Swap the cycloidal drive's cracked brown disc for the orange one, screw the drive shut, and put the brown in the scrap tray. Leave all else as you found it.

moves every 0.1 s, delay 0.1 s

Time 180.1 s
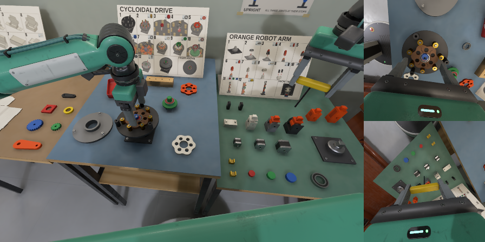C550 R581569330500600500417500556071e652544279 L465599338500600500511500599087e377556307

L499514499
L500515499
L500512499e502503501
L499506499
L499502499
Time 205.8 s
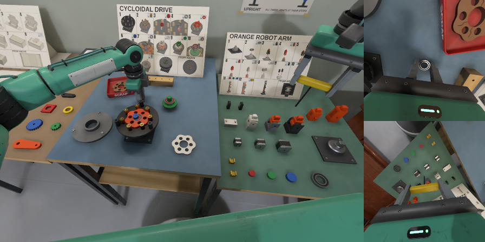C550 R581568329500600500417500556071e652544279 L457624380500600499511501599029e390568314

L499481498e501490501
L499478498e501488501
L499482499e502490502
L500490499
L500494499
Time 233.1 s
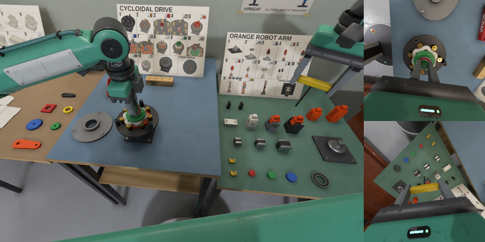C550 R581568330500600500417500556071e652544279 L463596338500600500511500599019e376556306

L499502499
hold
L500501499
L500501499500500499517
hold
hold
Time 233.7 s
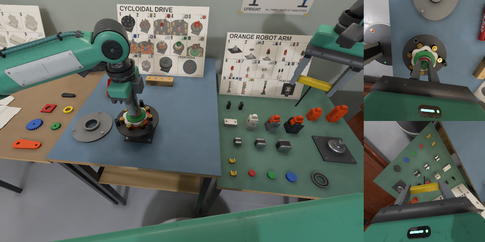C550 R581568330500600500417500556071e652544279 L463597338500600500511500599027e376557306

L499499499
hold
hold
L499493499
L498485499
L495479499
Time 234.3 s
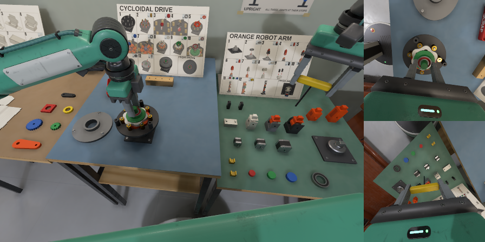C550 R581568330500600500417500556071e652544279 L463595338501600500511500599036e376556306

L487477500
L472481502
L458488503500500500540e474496477
L451496504500500500540e472498473
L449501505500500500539
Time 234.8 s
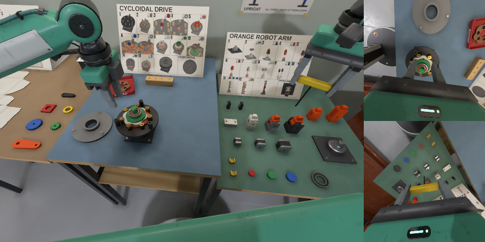C550 R581568330500600500417500556071e652544279 L446586341501600500511500599061e365552296

L450508505
L451515505
L458522504
L465528503
L475531502
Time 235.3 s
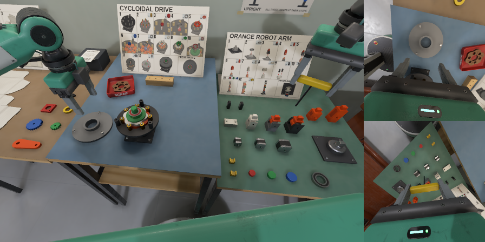C550 R581568330500600500417500556071e652544280 L423594344501600500511500599078e355557284

L484532501
L491529500e496510493
L494525499e499506497
L497520499
L499515499
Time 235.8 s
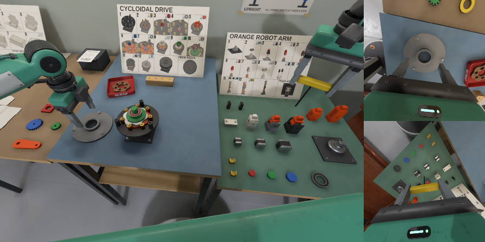C550 R581568330500600500417500556071e652544280 L416611344500600500511500599078e351564277

L500510499
L500506499
hold
hold
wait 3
L500499500
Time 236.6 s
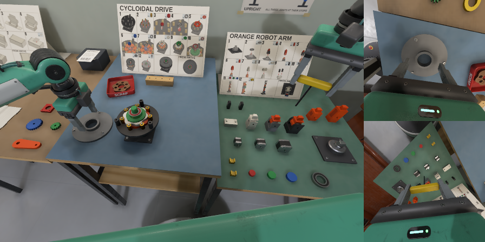C550 R581568330500600500417500556071e652544280 L416615344500600500511500599078e350565277

L501499500
hold
L500499499
hold
L500500499
L500504499
L500509499
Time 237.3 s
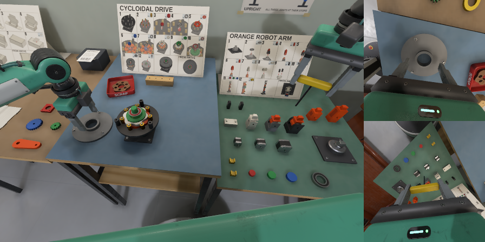C550 R581568330500600500417500556071e652544280 L417615345500600500511500599078e351566277

L499512499
L499513499
L500510499
L500505499
L500502499
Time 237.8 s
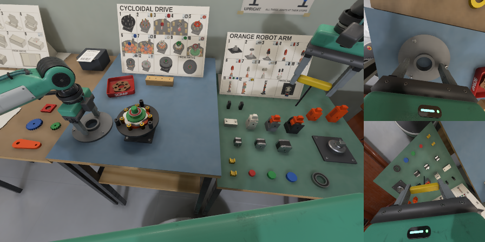C550 R581568330500600500417500556071e652544280 L416621344500600500511500599078e351568277

hold
hold
L500499499500500500460
L500499499500500500460
L500499499500500500460
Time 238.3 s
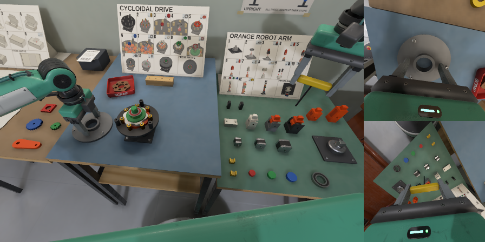C550 R581568330500600500417500556071e652544280 L417622344500600500511500599057e351568277

L500499499500500500490
L500499499500500500490
L500499499500500500490
hold
hold
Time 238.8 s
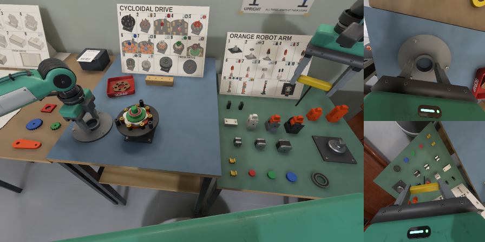C550 R581568330500600500417500556071e652544280 L417622344500600500510500599055e351568277

hold
hold
hold
hold
L499494499
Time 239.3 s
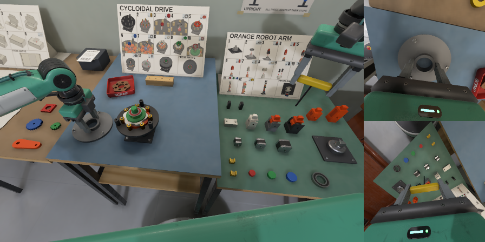C550 R581568330500600500417500556071e652544280 L417622344500600500510500599055e351568277

L499487499
L500481499
L500478499
L500481499
L500488499
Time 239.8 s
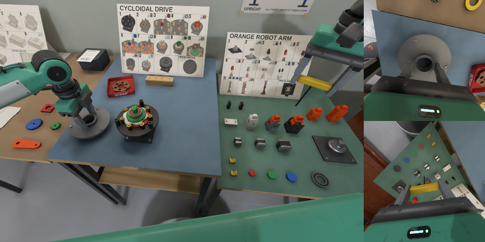C550 R581568330500600500417500556071e652544280 L416615344500600500510500599055e351566277

L500495499
hold
hold
L500492499
L501484499
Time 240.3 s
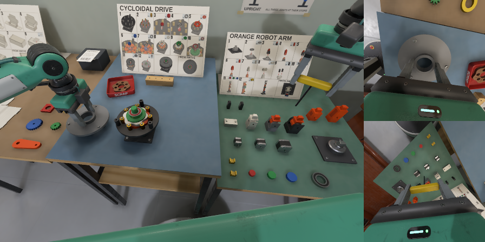C550 R581568330500600500417500556071e652544279 L416612344500600500511500599055e351564277

L504473499e503486506
L507463498
L515458497
L524459496
L533465496
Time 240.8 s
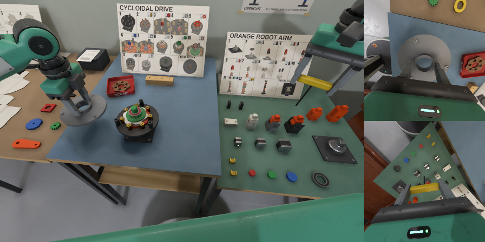C550 R581568330500600500417500556071e652543280 L420596344501600500510500599055e353558280

L539472495e519483525
L544481494e522476525
L546489493e524479525
L546495493e526489526
L542499494e526496525
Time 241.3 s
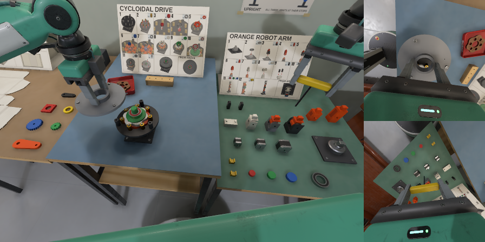C550 R581568330500600500417500556071e652544280 L445583341500600500511500599055e366547297

L537502495e524499522
L532505495e521499518
L523511496
L514515497
L506515498
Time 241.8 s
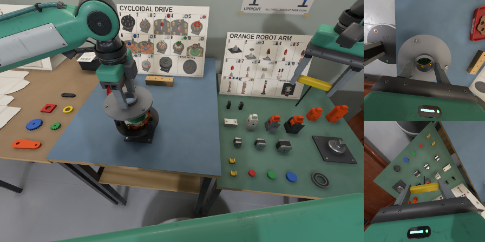C550 R581568330500600500417500556071e652544279 L462587339500600500511500599055e376547305

L501513499
L499509499
L499505499
L499502499
hold
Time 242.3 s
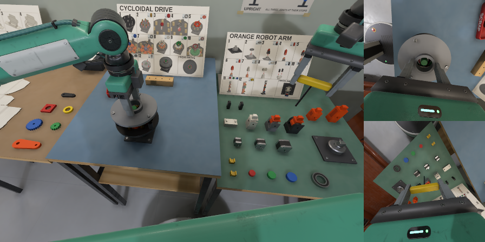C550 R581568329500600500417500556071e652544279 L463593339500600500511500599055e376550305

hold
hold
hold
L499499498
hold
hold
L499499499
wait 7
L499500498504500500500
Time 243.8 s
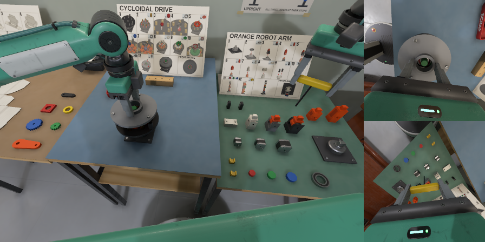C550 R581568330500600500417500556071e652544279 L463593338500600500511500599055e376550305

L499501497508500500500
L499501496509500499500
L499501497509500499500
L499501498506500499500
L499501499
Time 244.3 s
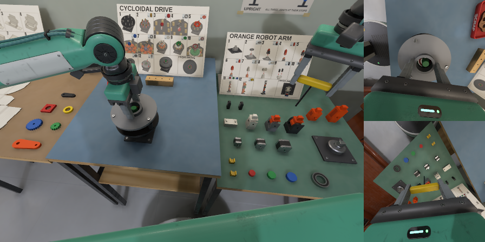C550 R581568330500600500417500556071e652544279 L463594338501599513510487599055e373550303

hold
L499500501
L499500501499500500500
L500500500498500500500
L500500499496500501500
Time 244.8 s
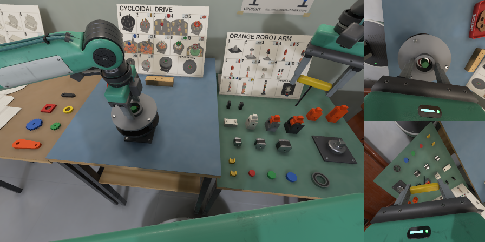C550 R581568330500600500417500556071e652544279 L463595338502599514510486598055e373551303

L499500499495500501500
L499500499495500500500
L499500500495500500500
L499500499495500501500
L499501499495500501500
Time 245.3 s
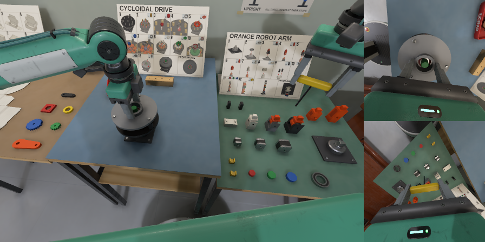C550 R581568330500600500417500556071e652544280 L463595339501600504510496599055e375551305

hold
L499502498
hold
hold
L499499498
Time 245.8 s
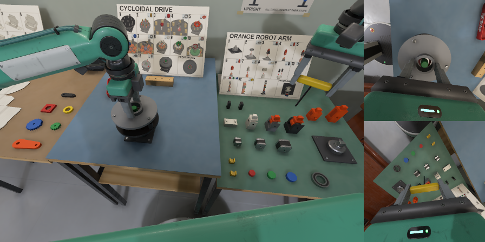C550 R581568330500600500417500556071e652544280 L463595339500600501510499599055e376551305

L499496499
L499494499
L500494499
L500496499
hold
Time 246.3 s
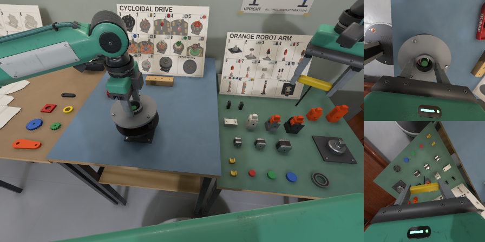C550 R581568330500600500417500556071e652544279 L463593339500600500510500599055e376550306

hold
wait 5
L499500498504500499500
L499501497507500499500e494497495
L499501497509500499500
L499501497509500499500
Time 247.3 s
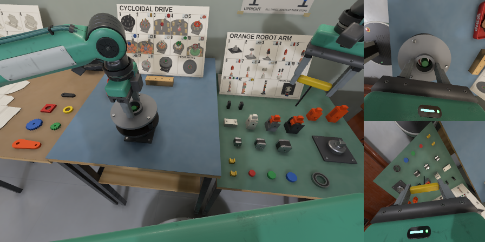C550 R581568329500600500417500556071e652544279 L463593338501600507511493599055e375550304

L499501498506500499500
L499501499
hold
L500500500
L500500501499500500500
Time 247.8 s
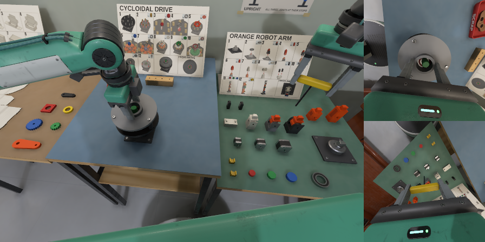C550 R581568330500600500417500556071e652544279 L463594338502599515510485598055e373550303

L499500500497500500500
L499500500496500501500
L500500500495500501500
L500500499495500500500
L499500499495500500500
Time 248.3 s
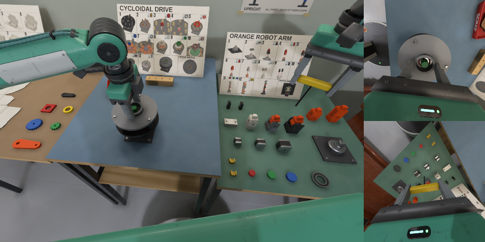C550 R581568330500600500417500556071e652544279 L463595339501600507511493599055e374550304

L499500499495500500500
L499499499496500501500
hold
L500499499499500500500
hold
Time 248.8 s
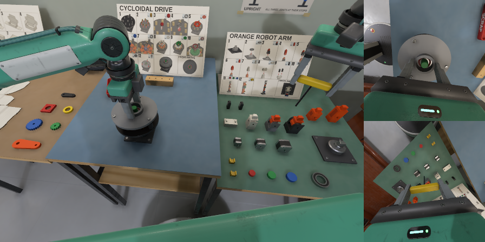C550 R581568329500600500417500556071e652544279 L463595338500600500511500599055e376551305

hold
L499500498500502500500
L499501498500503500500
L499501499
L499501499
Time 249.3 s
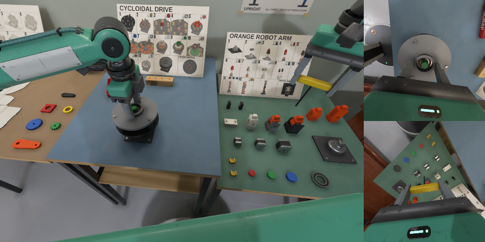C550 R581568329500600500417500556071e652544279 L463596338500600500513500599055e376552305

L499501499
L499501499
L499502499
hold
L499501499500498500500
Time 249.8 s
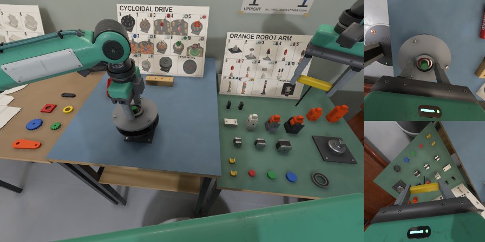C550 R581568330500600500417500556071e652544279 L463597338500600500513500599055e376552305

hold
L499500498500502500500
L499500499500505500500
L499500499500502501500
L499501498500500501515
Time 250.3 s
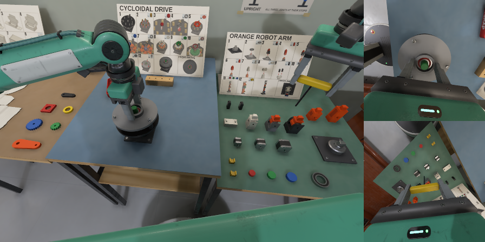C550 R581568330500600500417500556071e652544280 L463597339500600500514500599055e376552305

L499500499
L499500499500500500500
hold
hold
hold
R492499499500498500500 L499492499
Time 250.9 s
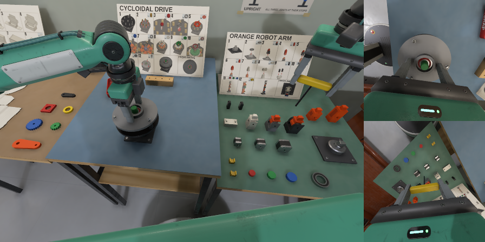C550 R581568330500600500417500556071e652544279 L463597338500600500513500599070e376552305

R483499499500494500500 L499482498
R470499499500488499500 L495469497
R458499498500484500500 L488460494e494478492
R450498498500481500500 L475461488
R447498498500479500500e472478537 L464466482
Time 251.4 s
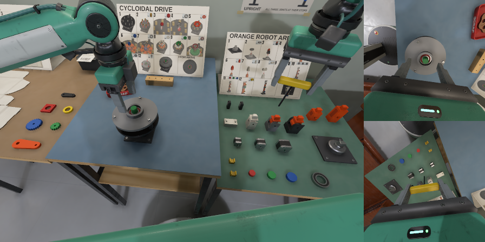C550 R563568330500600500406500535071e644536293 L457581336500600500513500599070e372544301

R447499498500479500500e468479537 L457474478e468482464
R447500499500479500500e464482537 L454480476e466484459
R447500499500479501500e461484537 L453485476e467497458
R447500499500479501500e458486535 L452490476e469506458
R447500499501479500500e456489534 L452492476e471508456
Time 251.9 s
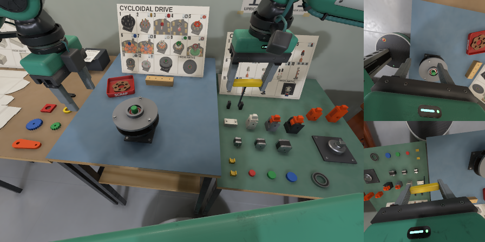C550 R534568330501600499400500494071e624526313 L433571324500600501513499599070e354540279

R447500499501479500500e453491531 L452493475e472510455
R448500498500479501500e453492528 L452494476e476511453
R448501499500479501500e451495526 L452495476e479512452
R449501499501479500500e449497524 L452496476e483513452
R449501499501479500500e449499520 L455498477e486513454
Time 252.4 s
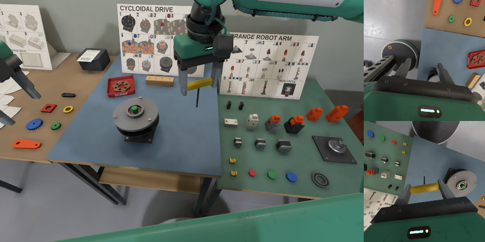C550 R508569330501600500409500459071e603522326 L408568313500600501514499599070e343545257

R449501499500479501500e449501517 L461499480
R449501499500479501500e448502514 L469498484
R450502499500479500500e448504512 L480498489
R451503499501479500500e448505509 L489499493
R452503500501480501500e450505505 L495499496
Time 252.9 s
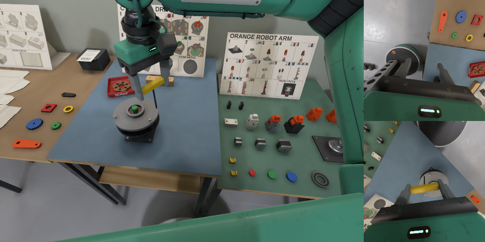C550 R477570330501600500436500423071e568523336 L390568304500600500514500599070e338551236

R454504499500481501500e453505502
R459504499500483501500 L502498499500500500500
R464504500501485501500
R470504500501487500500
R476505499501489500500 L501499499
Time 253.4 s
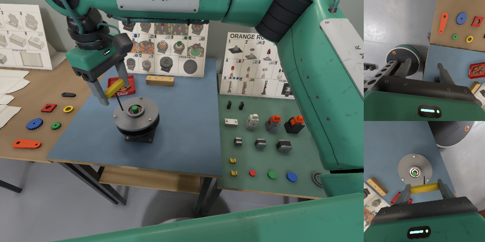C550 R456572330501600499461500408071e549525336 L390568304500600500513500599070e338551236

R483507499501492501500
R489508499500494501500
R496507500
R500505500500499500500
R501502499
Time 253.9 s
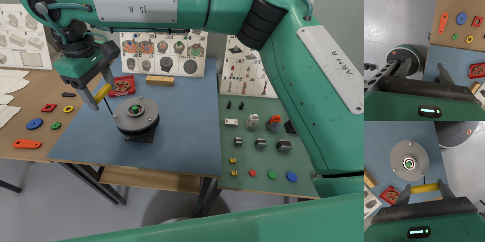C550 R449577330500600500472500404071e541528336 L390568304500600500513500599070e338551236

hold
hold
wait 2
R502499499
R503499499 L503499500
R503499499
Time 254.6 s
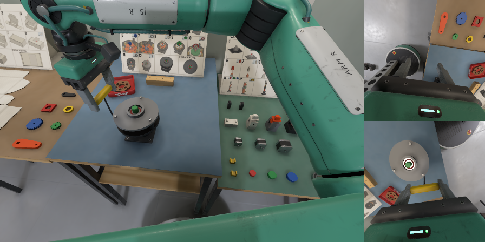C550 R449577330500600500472500404071e541529336 L390568304500600500513500599070e338551235

hold
R502499499
hold
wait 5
R502501501
R502504503
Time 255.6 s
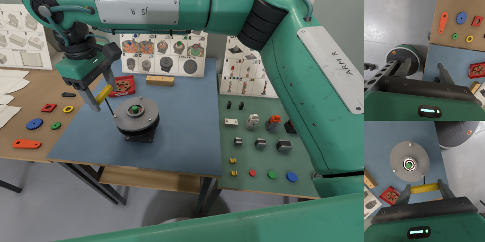C550 R449577330500600500472500404071e541529336 L390568304500600500513500599070e338551236

R502504502
R501504500501500500500
R501504499
R501505499
R501504500500505501500
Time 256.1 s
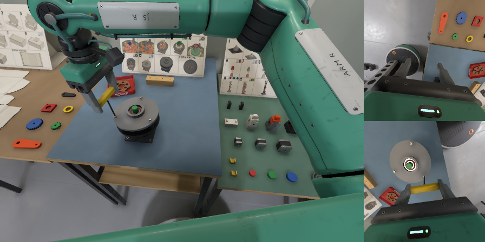C550 R449580331500600501472501404071e541530336 L390568304500600500513500599070e338551236

R501504500500514501500
R501504500500532500500 L501499500
R500503500500549500500e498490496
R501503500500557501500
R501502500500559501500
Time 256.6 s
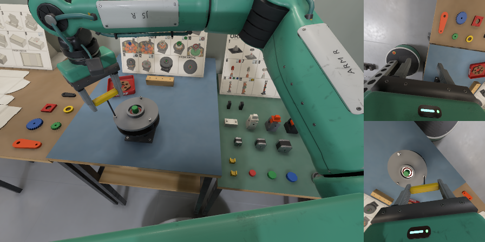C550 R449580331500600500418500443071e542526335 L390568304500600500513500599070e338551236

R501502500501559501500e498485494
R501502500501559501500
R501501500501559501500
R501501501500558500500e497484492
R501501501500558500500
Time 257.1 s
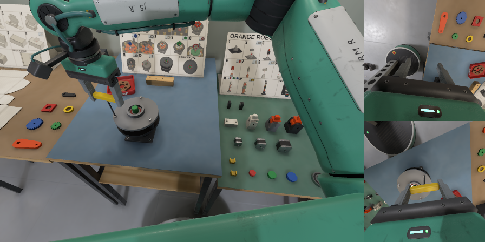C550 R449580331500600499413501549071e541518332 L390568304500600500513500599070e338551236

R501501501501559500500
R501501501502559501500
R502501501502558501500e496480488
R502501501501558501500
R502501501501559500500
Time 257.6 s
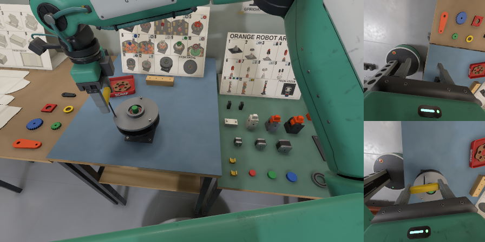C550 R449580331500600499494501600071e540510328 L390568304500600500513500599070e338551236

R502501501501558500500e492480485
R502501501501559500500
R502500501502559500500
R502500501502558500500e489479479
R502500501502558501500
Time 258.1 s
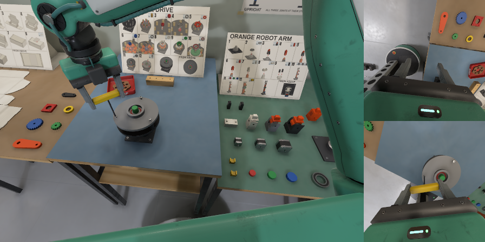C550 R449581331500600498587501549071e538499320 L390568304500600500513500599070e338551236

R502500501502559501500
R502500502501559500500e484480475
R502499502501558500500
R501499501502558500500e487488482
R501499501502555501500e494497494
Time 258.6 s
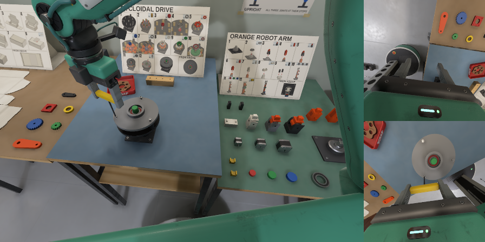C550 R449581331500600498583499444071e532489308 L390568304500600500513500599070e338551237

R501499502502534501500
R501499502e499501501
R501499502502502500500e499502501
hold
hold
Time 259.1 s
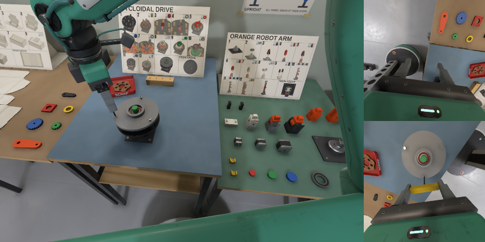C550 R449581331500600498553499415071e531488307 L390568304500600500513500599070e338550237

R501496500502496500500
R501493499502488500500
R501494500502469500500
R501497500500451500500
R500499501500444499500
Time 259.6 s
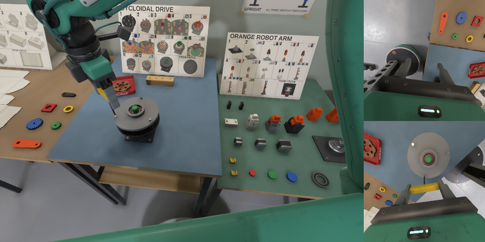C550 R450579331500600500578500438071e533489308 L390568304500600500513500599070e338550237

R500500501500442499500
R500500499500442499500
R501499499500442499500e505521519
R501499499500442499500
R500500498500442499500
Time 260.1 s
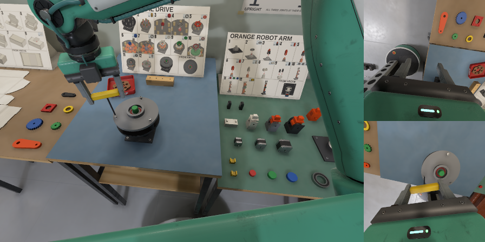C550 R449579332500600500591500542071e539500320 L390568304500600500513500599070e338551236

R500500498500442499500
R500500498500442499500e501520513
R500499498500442500500
R501499498500442499500
R502500498500442499500
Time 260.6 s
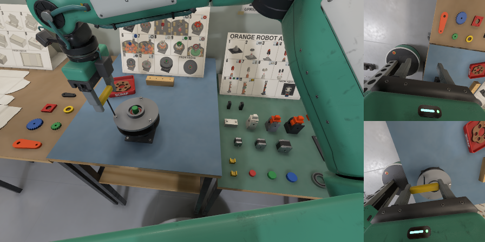C550 R449579331500600500491500600071e541514330 L390568304500600500513500599070e338551236

R501500498500442499500e499517508
R501499498500441499500
R501499498500441499500
R502500498500442499500
R502500498500442499500e498514505
